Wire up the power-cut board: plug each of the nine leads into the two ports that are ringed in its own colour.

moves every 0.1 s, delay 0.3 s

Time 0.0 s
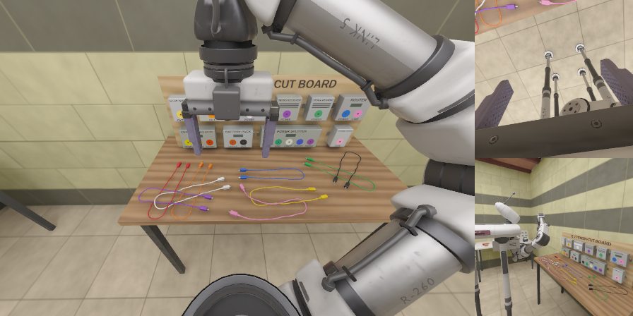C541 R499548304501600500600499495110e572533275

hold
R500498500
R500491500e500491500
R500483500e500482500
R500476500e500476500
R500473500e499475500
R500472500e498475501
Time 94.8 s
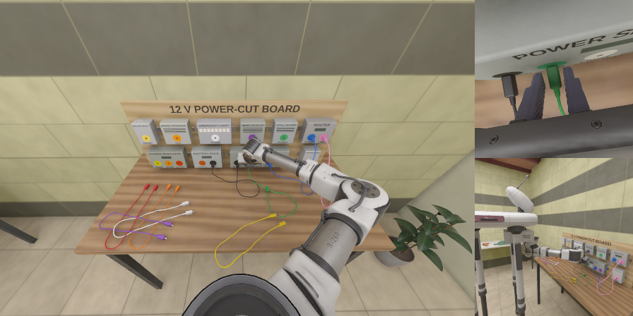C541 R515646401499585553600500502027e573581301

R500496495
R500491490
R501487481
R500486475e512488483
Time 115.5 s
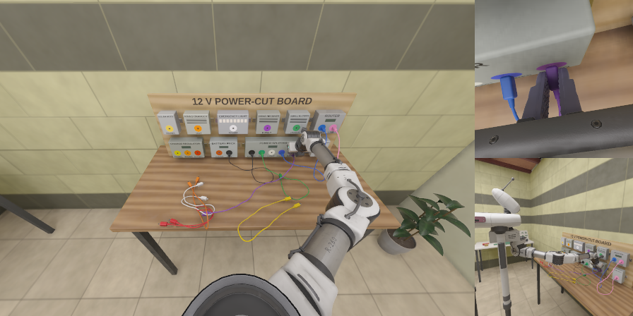C541 R579645424499583555600500502013e572589301

hold
hold
hold
hold
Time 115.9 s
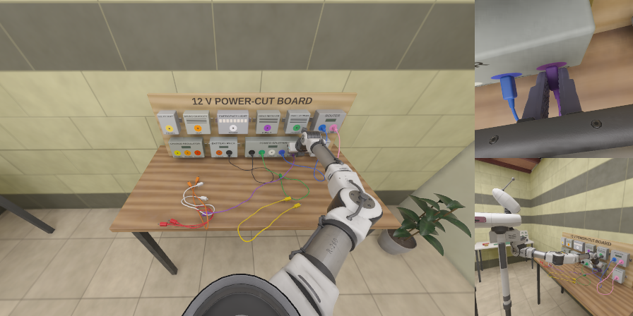C541 R579645423499583556600500502015e572589300

R501500499500500500503
R500494493
R499488486
R493481476
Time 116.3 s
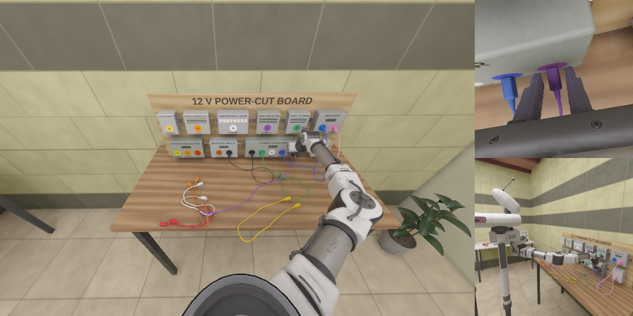C541 R579645423499582557600500502030e573590300

R485478468e522483468
R472482464e521481467
R462488465
R455496467
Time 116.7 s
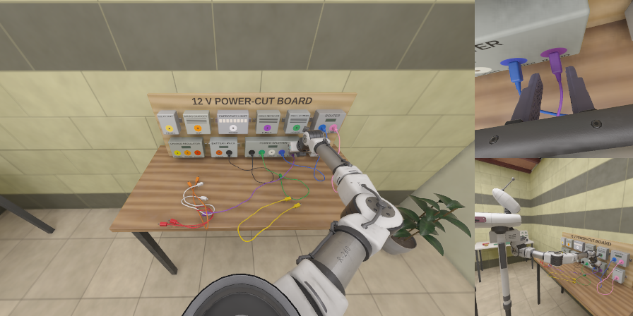C541 R576638414499582557600500502030e580586290

R453497470
R452500470e506492486
R452501470e504490490
R452502471499499500500e502493495
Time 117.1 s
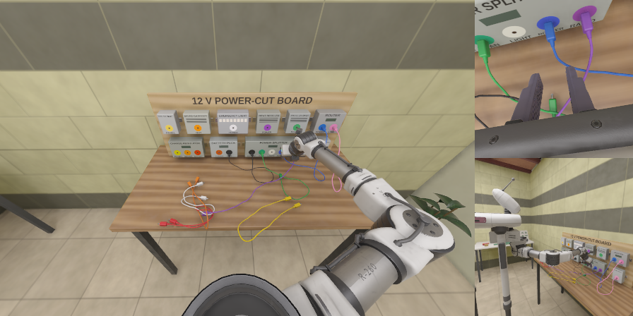C541 R559634400500582557600499501030e585580280

R452503471498499500500e499495501
R451503471496500501500e497494506
R451503470495500501500e495493510
R452502470494500500500
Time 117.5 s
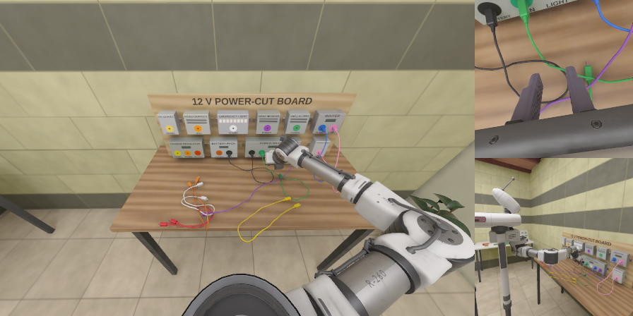C541 R540635387500583556600499502030e586577277

R453503469494500500500
R452503470494500500500e490493519
R452503470494499500500
R452503469493499500500
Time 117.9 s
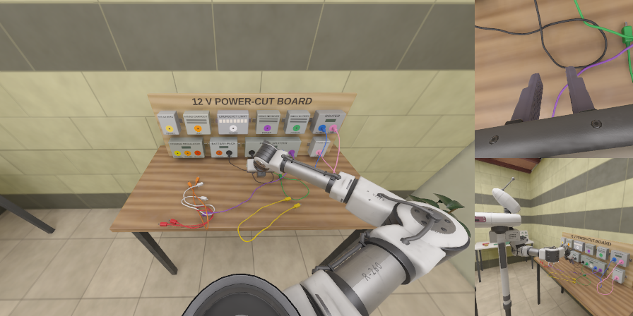C541 R520636374500587550600500501030e584575282

R453503469493500500500
R453504469494500500500e481497529
R452504469494500501500e478496530
R452504469494500501500
